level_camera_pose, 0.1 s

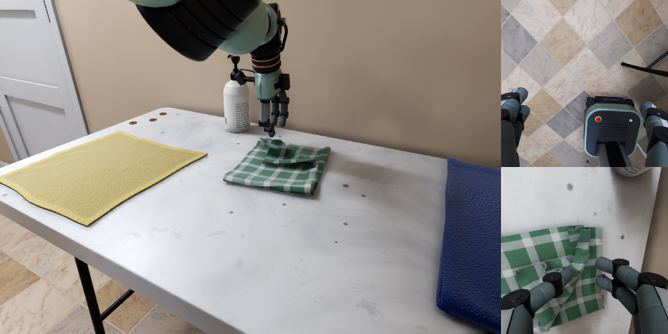R 54 269 720, 14 96 24, 43 -27 86, 26, tips 0 -22 145, 12 21 146, -12 21 146. L -824 287 530, 0 100 0, 97 0 25, 126, tips 0 75 145, 12 -74 147, -12 -74 147. Camera 1078, -1 47 88, 100 2 0
R514567430514596524543473586026t500500500i500500500m500500500 L294572383500600500597500525126t500500500i500500500m500500500

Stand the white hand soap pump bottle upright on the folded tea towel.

R511567425518597518560475576028t500499500i500501500m500501500
